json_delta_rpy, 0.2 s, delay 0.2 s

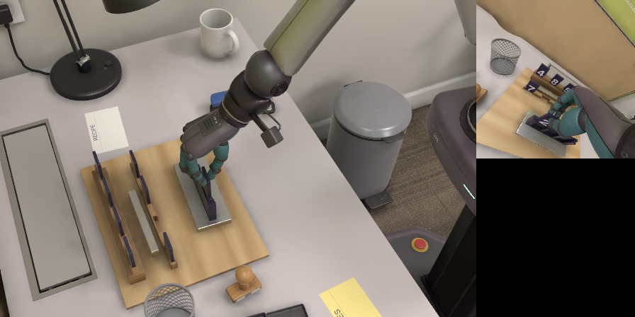R 548 -122 132, 2 0 -100, 100 5 2, 1, tips 15 38 124, 24 54 126, 6 54 125, -10 42 56, -22 42 51. Base. Camera 674 536 1006, -17 -60 -78, -96 27 1

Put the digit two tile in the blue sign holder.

{"arm": {"position": {"x": 0.0, "y": 0.1, "z": -9.7}, "grip": 0.00, "thumb": {"thumb_x": 0.9, "thumb_y": -0.7, "thumb_z": 0.0}, "index": {"index_x": 0.3, "index_y": -0.3, "index_z": -1.0}}}
